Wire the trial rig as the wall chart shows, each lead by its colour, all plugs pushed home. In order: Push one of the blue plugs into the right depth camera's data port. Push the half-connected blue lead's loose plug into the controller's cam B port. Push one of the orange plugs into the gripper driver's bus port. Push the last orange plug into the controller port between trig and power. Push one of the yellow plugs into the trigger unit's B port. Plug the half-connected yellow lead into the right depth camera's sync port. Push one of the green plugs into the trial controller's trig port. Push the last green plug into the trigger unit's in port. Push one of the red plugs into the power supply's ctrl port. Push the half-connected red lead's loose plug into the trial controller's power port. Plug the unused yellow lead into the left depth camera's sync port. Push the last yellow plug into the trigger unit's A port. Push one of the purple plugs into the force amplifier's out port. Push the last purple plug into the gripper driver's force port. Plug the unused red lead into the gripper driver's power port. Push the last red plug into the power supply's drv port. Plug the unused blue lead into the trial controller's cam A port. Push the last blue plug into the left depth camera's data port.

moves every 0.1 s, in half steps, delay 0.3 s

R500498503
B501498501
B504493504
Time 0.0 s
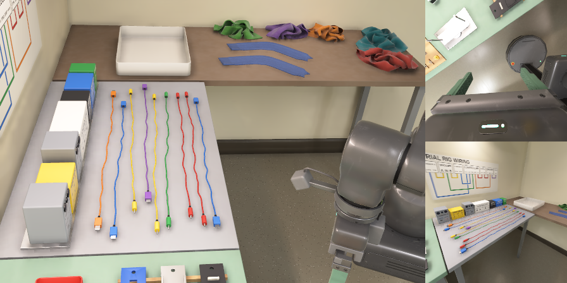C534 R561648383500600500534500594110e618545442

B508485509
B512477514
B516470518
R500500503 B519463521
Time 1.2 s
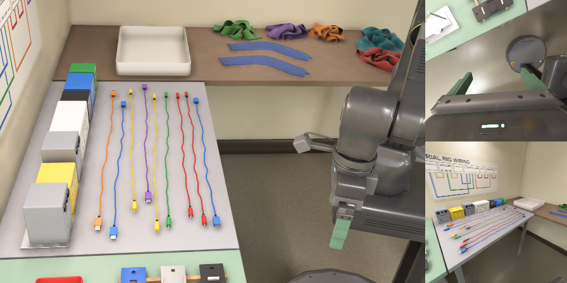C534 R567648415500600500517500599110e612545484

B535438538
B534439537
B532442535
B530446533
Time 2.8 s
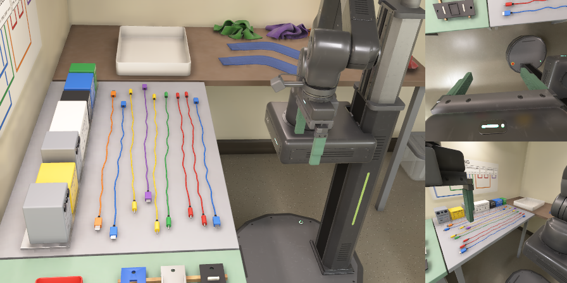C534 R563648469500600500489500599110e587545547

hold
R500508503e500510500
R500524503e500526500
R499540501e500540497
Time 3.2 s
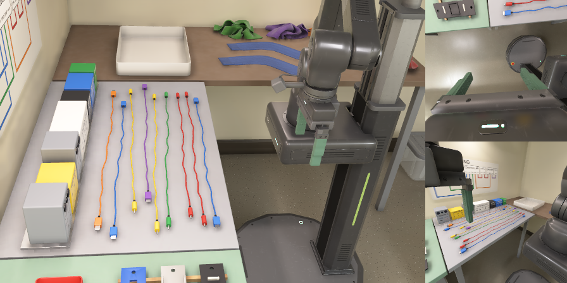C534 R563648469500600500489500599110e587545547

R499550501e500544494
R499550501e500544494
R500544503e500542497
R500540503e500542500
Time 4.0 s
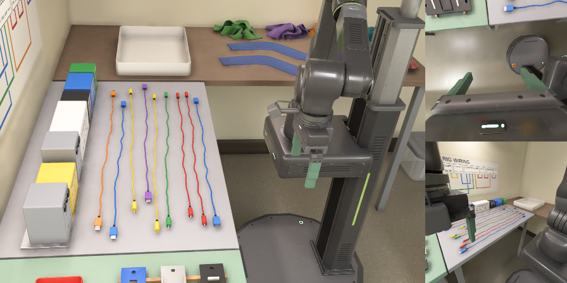C534 R563665469500600500489500599110e587562547

hold
R500502503
hold
R488502510500500500460
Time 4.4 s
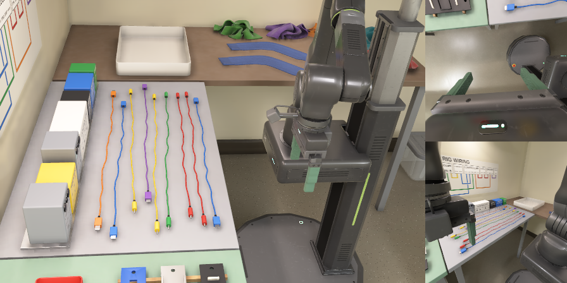C534 R563666469500600500489500599110e587564548

R460508531499500501460
R431514551499500504460
R409518566
R401520572500500506500
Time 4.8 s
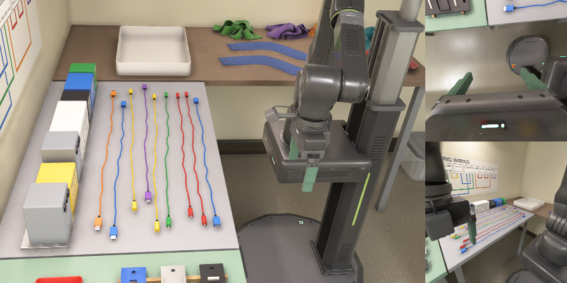C534 R560667472500600500489500599110e586564549

R397520576500500508500
R397518576500500508500
R395520575500500508460
R395522575499500510460
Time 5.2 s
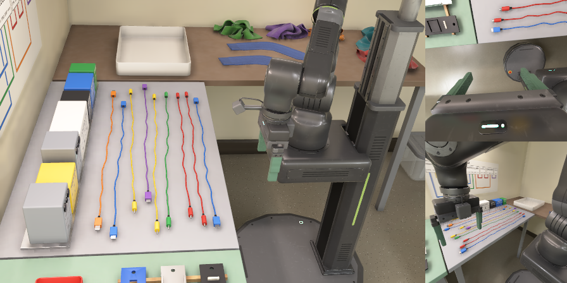C534 R539671486496600499488500599093e582563554

R395522575499500510475
R397520576500500508500
R395520575500500508500
R397520573499500510500
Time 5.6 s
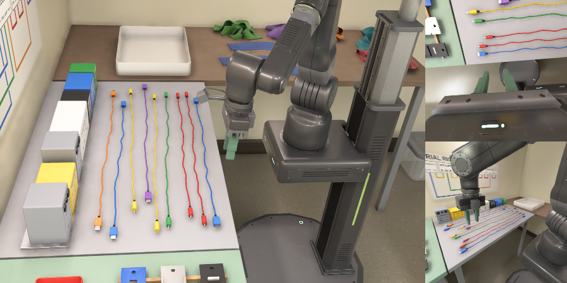C534 R517676502491600498488501599028e576563555

R397520573500500511500
R395520575500500511500
R395520575500500508500
R395520575500500508500
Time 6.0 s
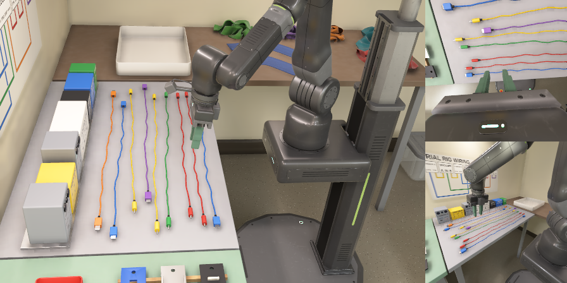C534 R495680518485599498488501599028e566565555

R397520573500500508500
R397520573500500508500
R397520573500502508500
R402520570499502507500
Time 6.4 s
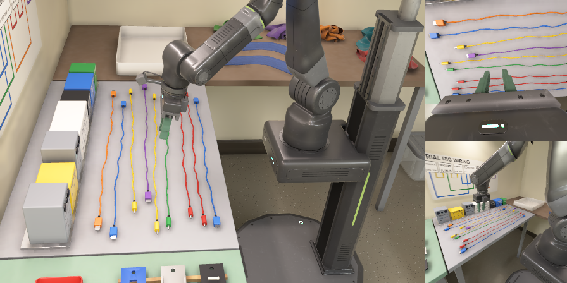C534 R473685533480598497488500599028e553569556

R412518563500500506500
R432514549
R466506525500500503500
R492500506500500503500
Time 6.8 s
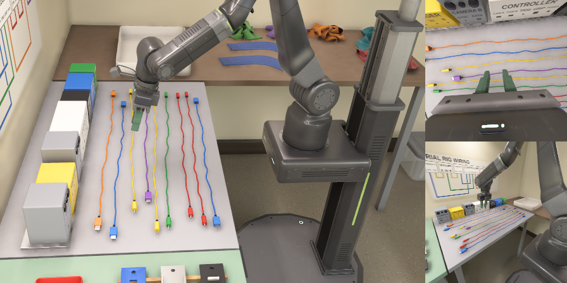C534 R452689548476597497489500599028e538575559

hold
hold
hold
hold
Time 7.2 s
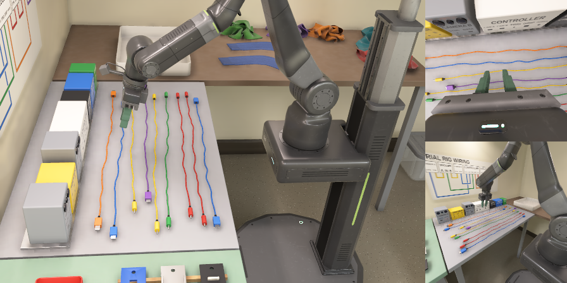C534 R447690551475597497489500599028e535577560

R503498500
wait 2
R504502469500486500503
R505506433500472500500
R505510409500460500500
R508514403500450500500
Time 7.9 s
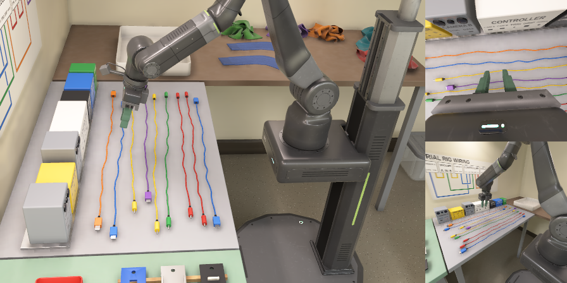C534 R447690549475597496485500599028e535577559

R508514403500446500500
R508512409500446500500
R508512415497444500500
R507512416497444500500
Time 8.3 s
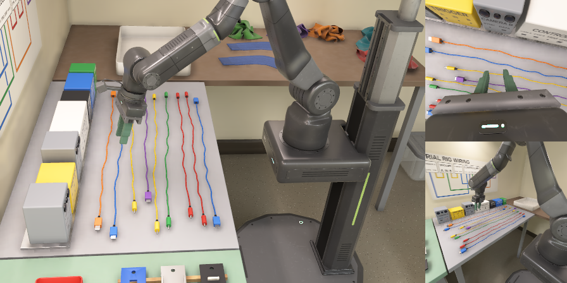C534 R448693529477597488452499588031e533580551

R507514419499446499500
R508514420500446500500
R508514420500444500500
R507514419500444500500
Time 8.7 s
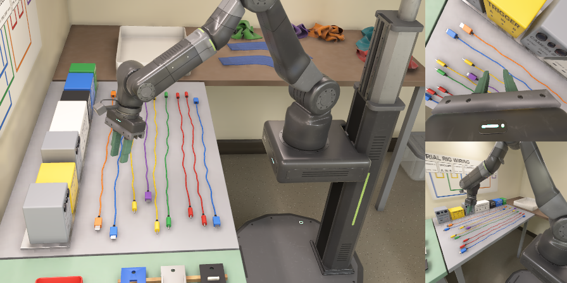C534 R450696510484597480421500561031e530584544

R507518416499446499500
R510522413497446500500
R509526408497448500500
R509530408500452500500
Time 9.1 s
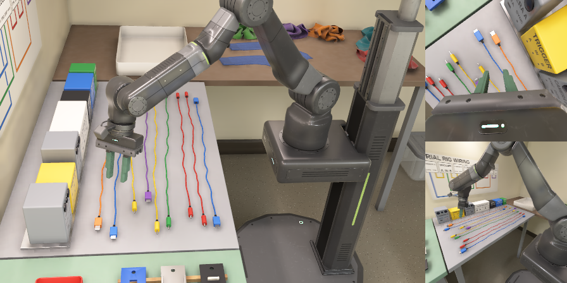C534 R451700492494597476403500525031e526591536

R507534419500468500500
R505532436499484501500
R502518466499494501500
hold
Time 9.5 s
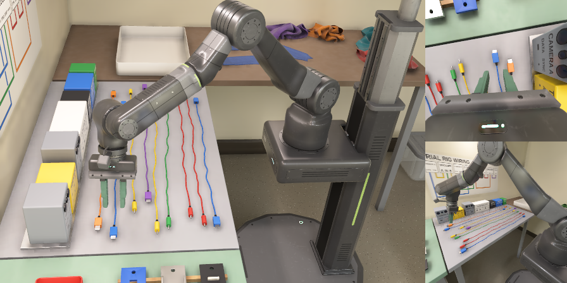C534 R453707473503597475400501491031e523603524

hold
R502498504
hold
R501498501
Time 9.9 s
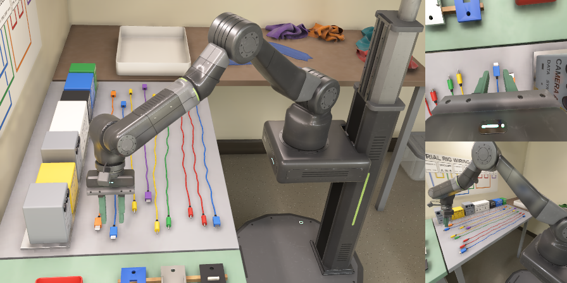C534 R453709468503597475401500488031e522606522

hold
hold
R502498504
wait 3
R501512501
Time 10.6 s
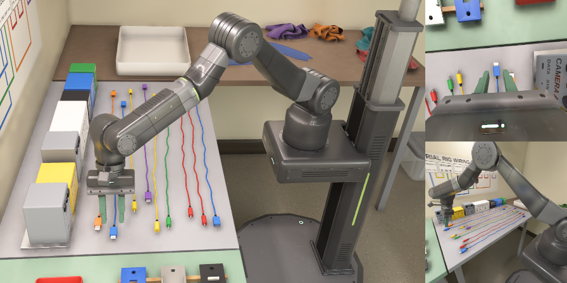C534 R453710468503597475401500489031e522606522

R500528503
R500538503499498499500
R501534501
R501526501
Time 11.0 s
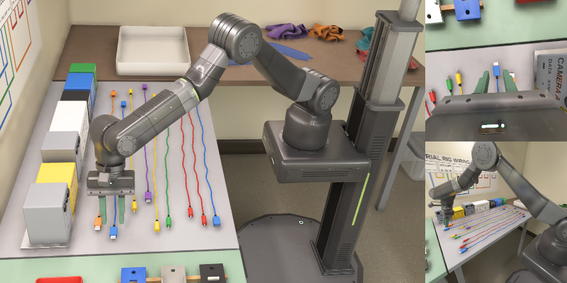C534 R453713468503597475401500489031e521607521

R503520503500500500469
hold
R501500501
R501498501
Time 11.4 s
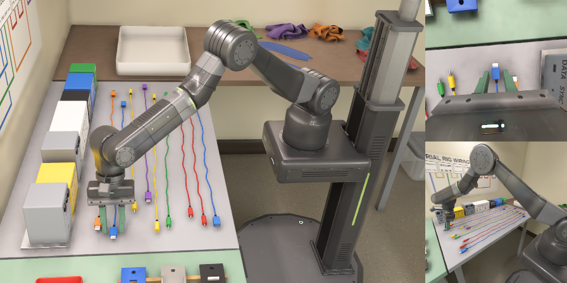C534 R453719469504597474401501488031e519611520

hold
hold
hold
hold
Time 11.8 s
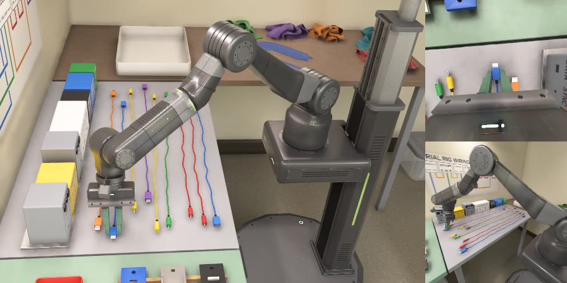C534 R452720469504597474401501488016e519611520

R500468503499506501500
R497436509499514501500
R488416524500530500500
R479418543500544500500
R475438562500552500500
R477460574500556500500
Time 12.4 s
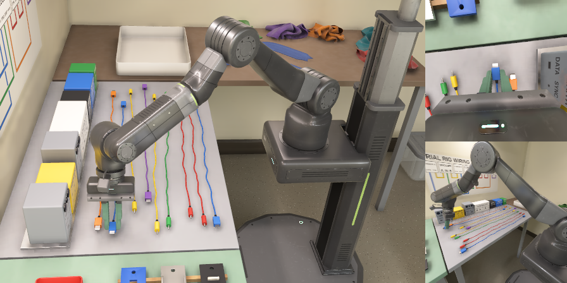C534 R452711470501596474400500495016e522604523

R479480581500556500500
R485486581500556500500
R487492581500556500500
R489492580501556501500
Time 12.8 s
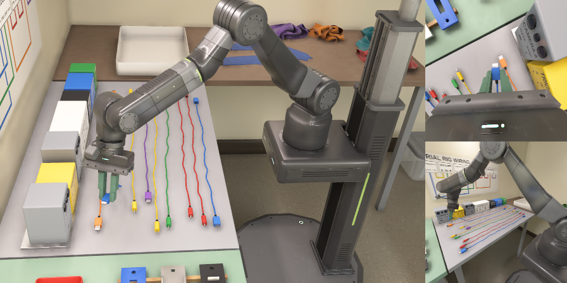C534 R447700483491596475406500534016e525595532

R490496581501556501500
R490498581500556500500
R489498585500556500500
R486500588501556501500
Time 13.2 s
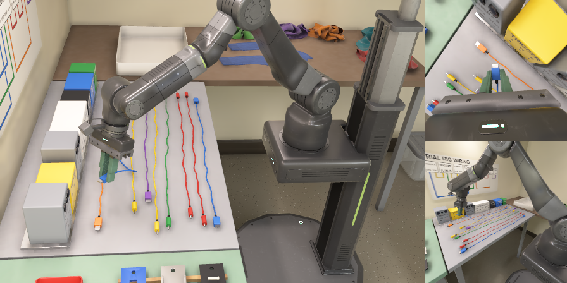C534 R443698500482596481428500569016e527589539

R479504593501556501500
R470512595500554500500
R460534572500540500500
R455554543500526500500
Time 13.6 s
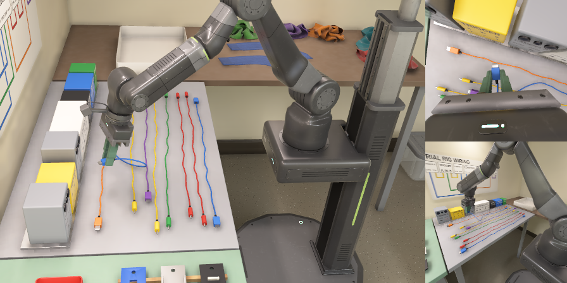C534 R440699518475596490463500593016e526587545

R457554517501512501500
R465540506
R483520501
hold
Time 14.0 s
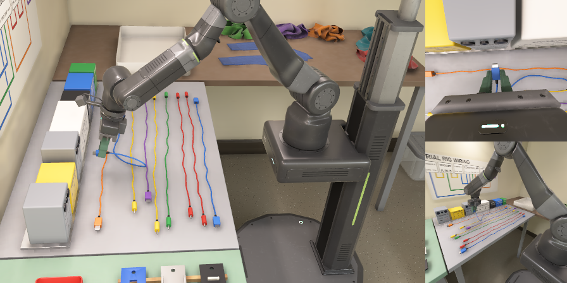C534 R432707531474597497488500599016e517594547

R501496501
hold
hold
hold
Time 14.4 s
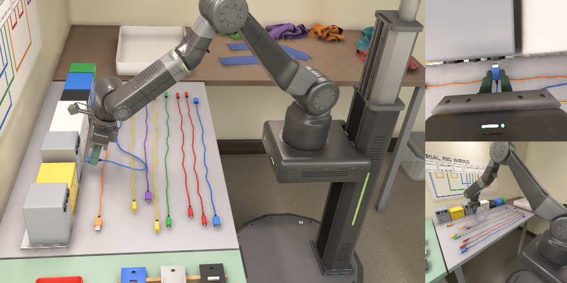C534 R428711531473596497489500599016e515597546

R497498500
R493498499
R490500499
R490500499
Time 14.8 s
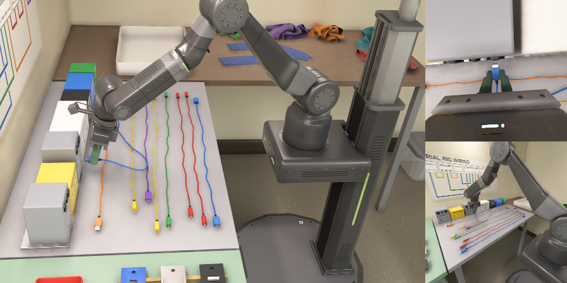C534 R427711532473596497488500599016e515597546

R490498499
R490498499
R490498499
R489498500
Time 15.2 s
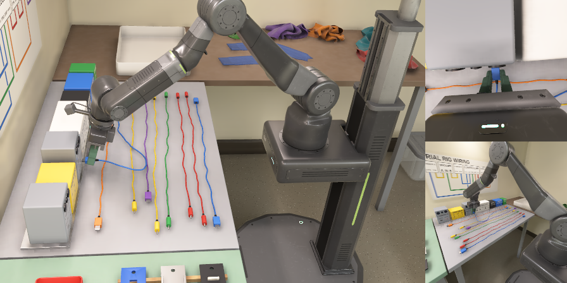C534 R425711531473596497488500599016e513599546

R486498501
R483498501499502501500
R482498499
hold
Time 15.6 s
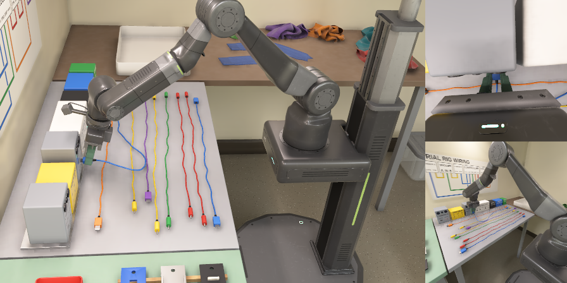C534 R424711531474597497488500599016e512600546

R494498500
R499498501
hold
hold
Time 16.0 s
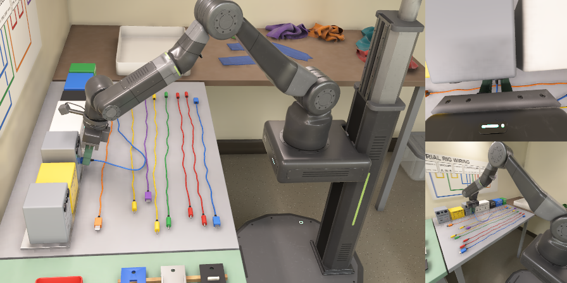C534 R422711531475597497489500599016e512601546

R501498501500500500500
hold
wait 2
R501498501
hold
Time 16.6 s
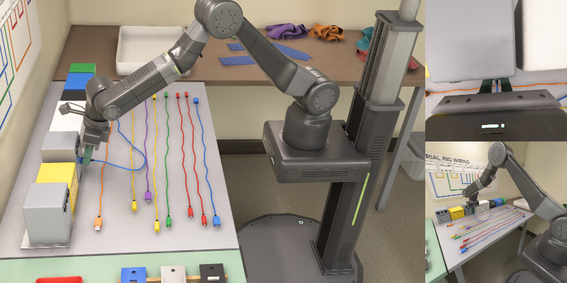C534 R422711531474597497489500599016e512601546

hold
hold
R501498501500500500510
hold
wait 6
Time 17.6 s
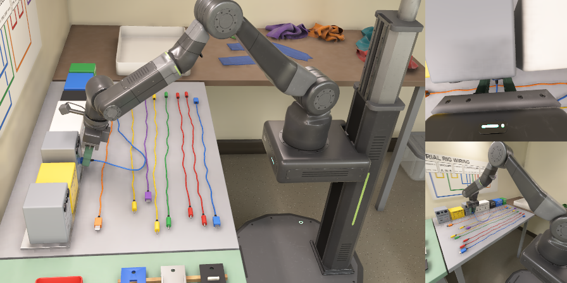C534 R422711531474597497489500599026e512601546

R501484501500500503500
R502468507500500503503
R515454531500506500500
R528452561500516500500
R532464592500532500500
R525480614500544500500
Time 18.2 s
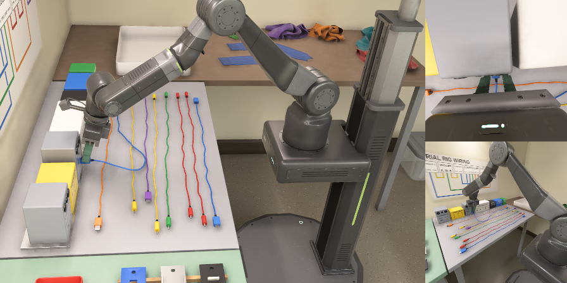C534 R423706533474596498491500600029e515597548

R519492621500552500500
R514494620500556500500
R510494616500556500500
R508496611500558500500
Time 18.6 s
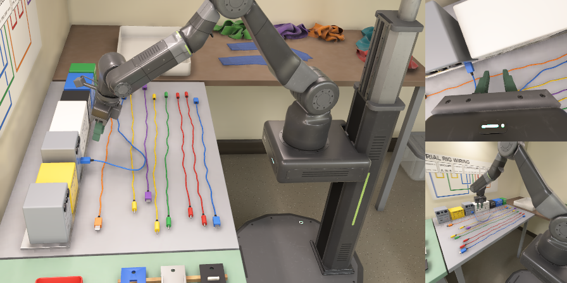C534 R429701555474596505521500598029e519590557

R508500609501558499500
R507500607501558499500
R505500606500558500500
R505500606500558500500
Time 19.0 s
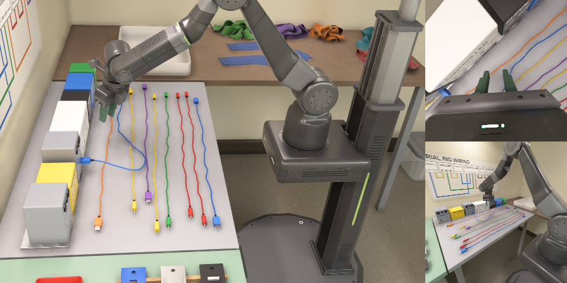C534 R430700579479597515559500580029e517589566

R507504607501558499500
R505506609503558500500
R506508612501556501500
R507510616500554500500
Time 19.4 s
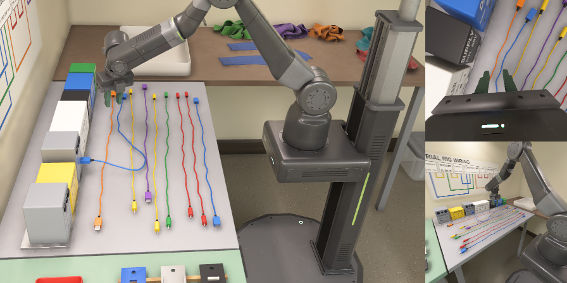C534 R431701603488597522588500548029e513592576

R507516616500550500500
R505524609500544500500
R505528592501530501500
R505530571501516501500
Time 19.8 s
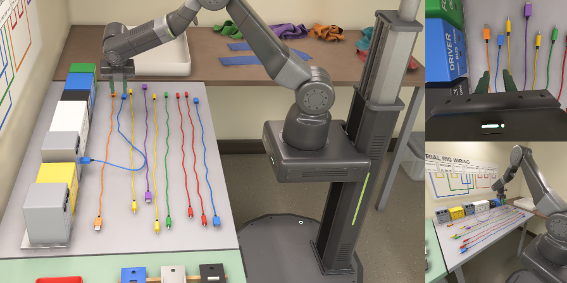C534 R432704627498597525600500509029e508598588

R503518538
R502506513
hold
hold
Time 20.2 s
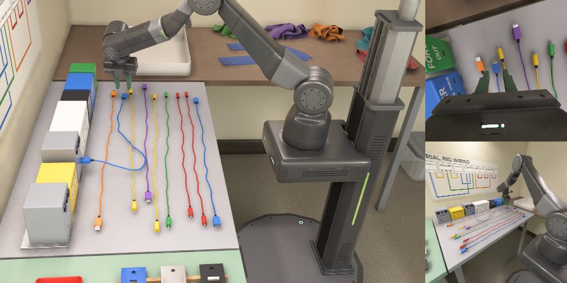C534 R433710643501597525600500494029e504605596

hold
R501498499500502500500
R501502484500498500493
R500512462501494499500
R498520458501492499500
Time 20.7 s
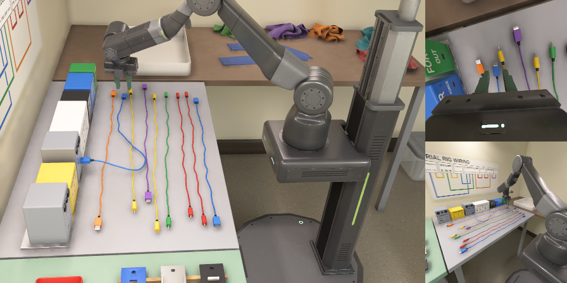C534 R433710643501597526600500494029e504605596

R501528476
R501530493
R501526499
R501520499
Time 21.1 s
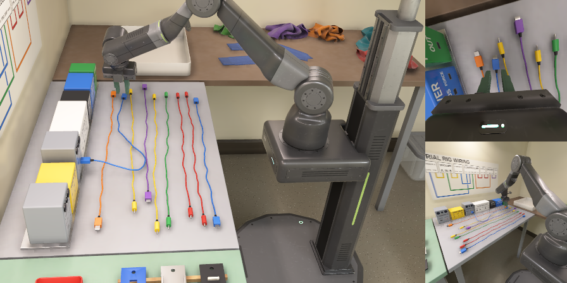C534 R432713637501596526600499498022e503606593

R503514500
R503508500
R504502501
R505498507
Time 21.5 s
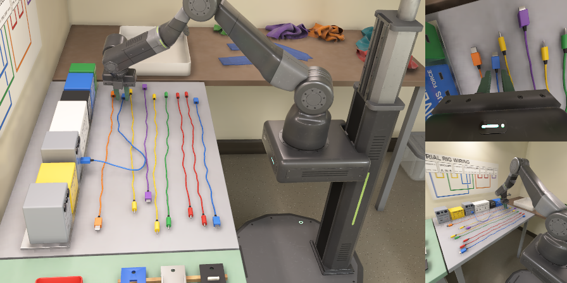C534 R432719636501597526600499498022e501608593

R503498517
R502498524
R504498523
R503498517
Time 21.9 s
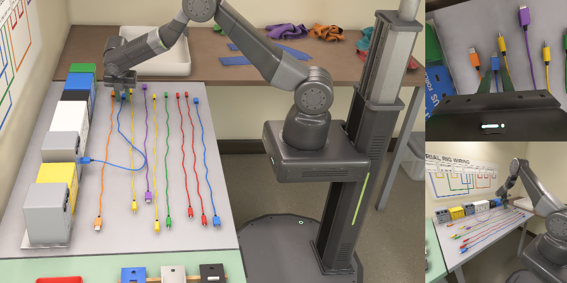C534 R433719638501597526600500498022e501609595

R502498510
R500498503500500500477
hold
R501498499
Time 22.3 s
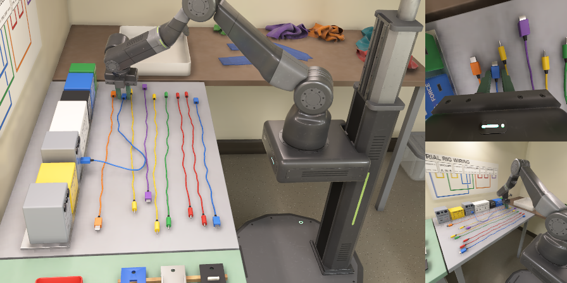C534 R433719642501597526600499498022e501609597

hold
hold
hold
hold
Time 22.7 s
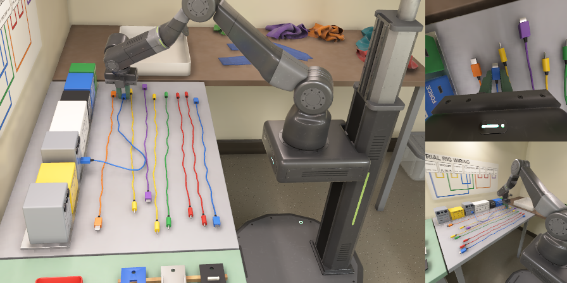C534 R433719642501597526600499498016e501610597

hold
hold
hold
R503498497
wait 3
R502466489500494500500
R502434474501486501500
R499420445501470501500
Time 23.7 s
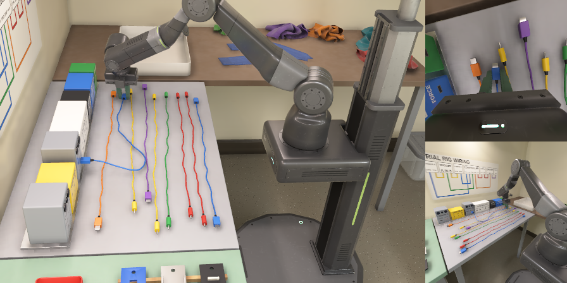C534 R433719642501597526600499498016e501609597

R495428417500454500500
R495446400500444500500
R498462397500440500500
R501476400500440500500
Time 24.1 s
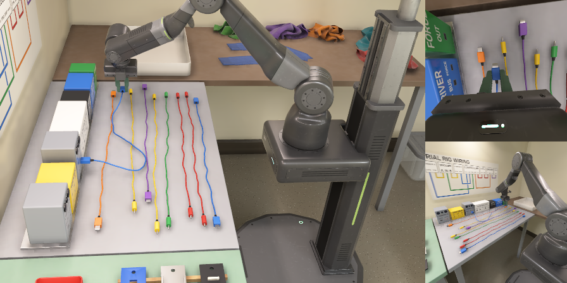C534 R432705631495596526598500519016e508598590

R503482402499440499500
R505490404499440499500
R508492403500440500500
R509494402500440500500
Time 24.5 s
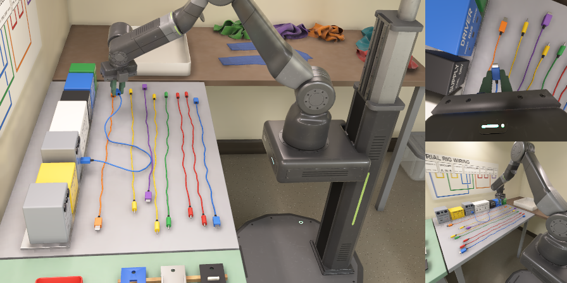C534 R432699610484596522580500560016e515590580

R510494401499440501500
R509496399499440501500
R510500395499440499500
R504504387499440499500
